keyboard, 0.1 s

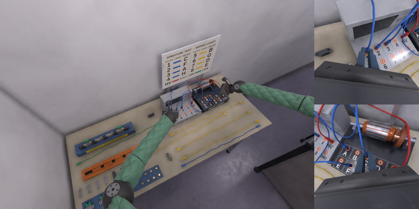R 406 970 775, -62 71 35, 49 0 87, 11. L 66 970 614, 11 70 70, 99 0 -16, 10. Base. Camera 1867, -3 82 57, 100 4 0

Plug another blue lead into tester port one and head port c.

R> a1 f2 w1 x10 L> f2 w1 x10
